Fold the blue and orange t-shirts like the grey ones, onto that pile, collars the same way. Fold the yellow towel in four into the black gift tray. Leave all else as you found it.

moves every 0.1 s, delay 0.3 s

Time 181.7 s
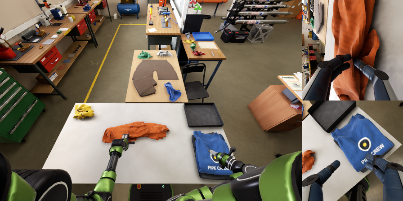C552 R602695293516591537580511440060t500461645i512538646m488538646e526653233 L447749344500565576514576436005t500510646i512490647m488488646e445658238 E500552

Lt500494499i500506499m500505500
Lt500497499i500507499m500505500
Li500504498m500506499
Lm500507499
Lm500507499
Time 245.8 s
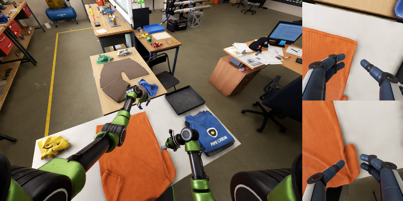C552 R532704309497600506598502520036t500473645i512526646m488526646e556655223 L484705397500600500587500549037t500528646i512474647m488474647e455634304 E500552

R500529499e500528501 L500529499e500526501
R500527499e500528501 L500526499e500527501
R499527499e500528501 L500527499e500527501
R499527499e500528501 L500527499e500527501
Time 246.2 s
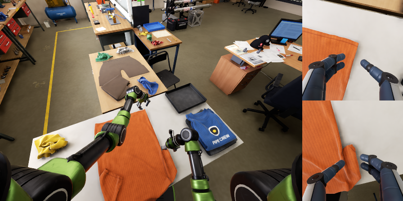C552 R532705309497600506598502520036t500473645i512526646m488526646e556655223 L484706397500600500587500549037t500528646i512474647m488474647e455633304 E500552

R499527499e500528501 L500527499e500527501
R500524499e500528501 L500523499e500527500
R500517499e500525502 L500516499e500525500
hold
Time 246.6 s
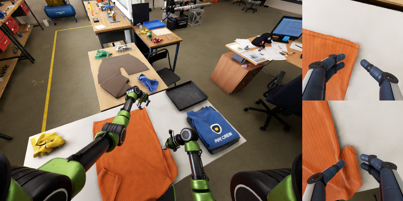C552 R532705309497600506598502520036t500473645i512526646m488526646e556655223 L484706397500600500587500549037t500528646i512474647m488474647e455633304 E500552

hold
hold
hold
R500508499500498499500 L499507502500503500500
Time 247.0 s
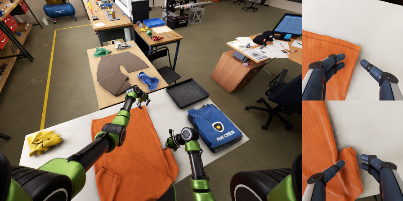C552 R532703309497600506598502520036t500473645i512526646m488526646e556656223 L484704397500600500587500549037t500528646i512474647m488474647e455635304 E500552

R501515498499495499500 L499513505500507500500
R501521498498493498500 L498519508500510500500
R501521498498493498500 L498519509501510501500
R500516498 L499513506501507500500
hold
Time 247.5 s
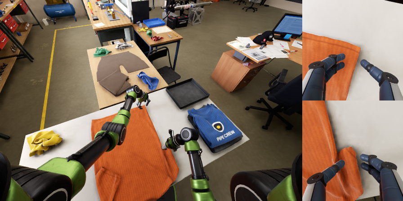C552 R532705309497600506598501522036t500473645i512526646m488526646e556656223 L484706398500600500589500546037t500528646i512474647m488474647e455633306 E500552

R500503498500499500500
R500500498
hold
hold
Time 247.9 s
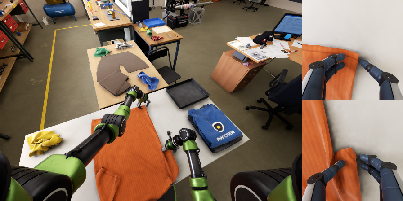C552 R532711308499600503596500528036t500473645i512526646m488526646e556656224 L484711400500600500592500538037t500528646i512474647m488474647e455626312 E500552

hold
hold
R500501499 L500501498
R500502499 L500502498
R500503499 L500503499
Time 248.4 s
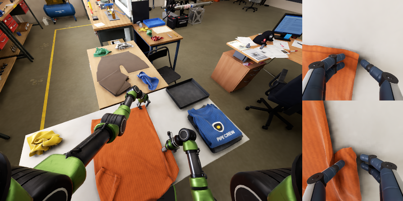C552 R532711308499600503596500528036t500473645i512526646m488526646e556656225 L484711400500600500592500538037t500528646i512474647m488474647e455626313 E500552

R500503500 L500503499
R500503500 Li500499500m500499500
R500503500 L499503498
R500503500
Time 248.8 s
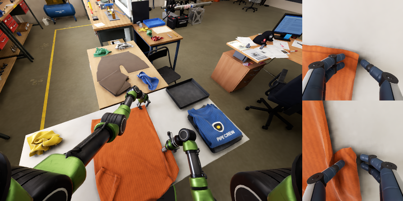C552 R532712308499600503596500528036t500473645i512526646m488526646e556656225 L484712401500600500592500538037t500528646i512474646m488474646e455626314 E500552

R500503500
Li500499501m500499501
hold
Rt500499501
Rm500501501
Lm500498501
Li500498501
Rt500505500i500495500m500495500 Lt500495500i500504501m500504501
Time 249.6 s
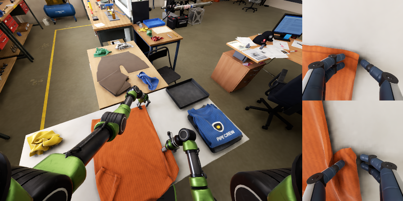C552 R532712309498600503596501528036t500473645i512526646m488526646e556656226 L484712401500600500592500538037t500528646i512474646m488474646e455625315 E500552

R499503499 L498502497m500504500
R499502499t500505500i500495500m500495500 Lt500495500i500505500m500505500
Rt500505500i500495500m500495500 L497503497t500495500i500505500m500505500
R499502499t500505500i500495500m500495500 L497503497t500495500i500505500m500505500
Rt500504500i500495500m500495500 L497502496t500495500i500505500m500504500
R499502498t500504500i500495500m500495500 Lt500495500i500504500m500504500
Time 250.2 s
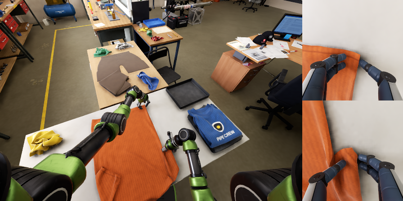C552 R532712309498600503596501528028t500476645i512522646m488522646e556656226 L483712401500600500592500538029t500523646i512477647m488477646e455625314 E500552

Rt500504500i500495500m500495500 L497502496t500495500i500504501m500504501
Rt500504500i500495500m500495500 Lt500495500i500504501m500504501
R499503498t500504500i500495500m500495500 L497503497t500495500i500504501m500504501
Rt500504501i500495500m500495500 L497503497t500495500i500505500m500505500
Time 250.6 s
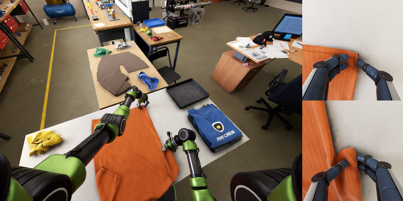C552 R532712309498600504596501528018t500481645i512516647m488517646e556656225 L482712400500600500592500538018t500517646i512483646m488483646e455627313 E500552

Ri500495500m500495500 L497503496t500495500i500505500m500505500
Rt500504501i500495500m500495500 Lt500494500i500505500m500505500
R500502499t500504500i500495500m500495500 L498503497t500494500i500505500m500505500
Rt500499500i500494500m500495500 Lt500494499i500505500m500505500
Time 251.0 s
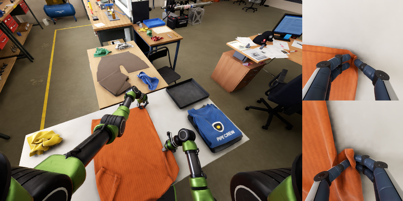C552 R531712308498600504596501528007t500486645i512511647m488511646e557656225 L482712400500600501592500538007t500512646i512488647m488487647e454627312 E500552

Ri500494500m500495500 Lt500498499i500505500m500505500
Ri500494499m500494499 Lt500496498i500501499m500502499
Rt500506498i500494497m500495498 Lt500484492i500510495m500510495
Rt500518492i500486492m500487493 Lt500473485i500518491m500518491
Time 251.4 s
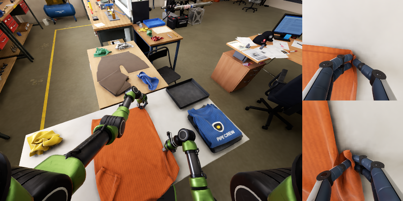C552 R531712308498600504596501528000t500489645i512506647m488507647e557656225 L481712400500600501592500538000t500508647i512491647m488491647e454628312 E500552

Rt500528485i500479487m500480488 Lt500467478i500525487m500524487
R500502498t500530482i500477485m500478486
Ri500477486 Li500524487
Rt500528483
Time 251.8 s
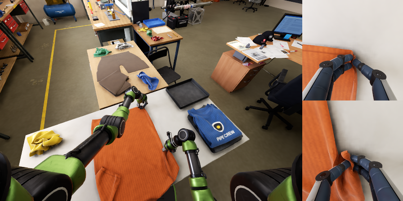C552 R531712308498600504596500528000t500489645i512503647m488503646e557656225 L481712400500600500592500538000t500507646i512492646m488492646e454628312 E500552

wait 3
R500490499502500501500 L498494497
R500479498504500502500 L496487496500499499500
R500469499506500503500 L493480495501498498500
R500465498507500503500 L491477494501498497500t500471480
R499464498508500503500 L490478493501498497500
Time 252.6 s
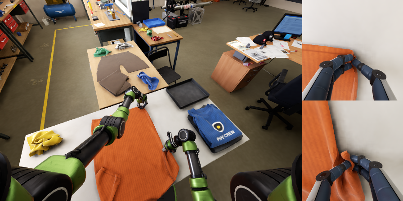C552 R531711308498600505596501528000t500490644i512503646m488503646e556656224 L481711399500600500592500538000t500506646i512493646m488493646e454629311 E500552

R499464498508499503500 L489480493501498497500
R494466496509499502500 L487483493501498497500
R489469494510498501500 L486485493501498496500
R482472491510498500500 L486488492501498496500
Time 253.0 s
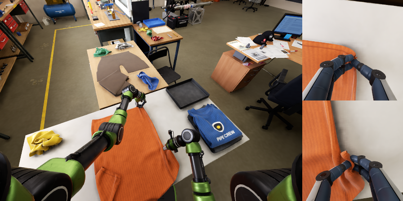C552 R531699308494599513596502528000t500490644i512503646m488503646e556655221 L478704398503600502591497540000t500505645i512494646m488494646e451634305 E500552

R478476488509497500500 L487489493
R474479487508498500500 L487491493501499497500
R473482486507498500500 L487492494501499497500
R471483486507498500500 L487494493501499497500i500522488
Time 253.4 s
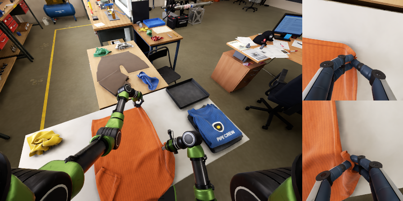C552 R527689306493597523595500530000t500490644i512503646m488503646e558654215 L474700395507600503590492542000t500505645i512494646m488494646e449638301 E500552

R471484486507498500500 L487495493
R470485485507498501500 L487495493501499498500
R472486486506498501500 L488496493501499498500
R480490489 L491497495
